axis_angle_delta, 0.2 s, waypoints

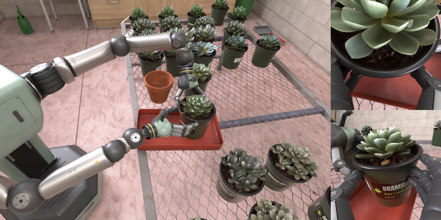R 611 454 180, 40 91 -11, 92 -40 0, 87, tips 0 -52 145, 23 68 146, 0 53 146, -23 49 146. L 596 546 151, 52 -56 -65, -72 -69 2, 90, tips 0 47 146, 23 -74 146, 0 -60 146, -23 -40 146. Camera 816 -37 801, -35 57 -74, 84 55 3

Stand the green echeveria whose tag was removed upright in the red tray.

right position: -0.7 0.9 -2.8; rotation: 0.21 -0.11 0.97 1.5; gripper: 7.2; thumb: 0.0 0.1 0.0; index: 0.0 -0.7 0.2; middle: 0.0 -0.7 0.1; ring: 0.0 -1.0 0.0
left position: 0.2 -0.5 -2.6; rotation: 0.17 -0.70 -0.70 1.4; gripper: 7.5; thumb: 0.0 -0.9 0.0; index: 0.0 1.3 0.4; middle: 0.0 1.3 0.1; ring: 0.0 0.3 0.0
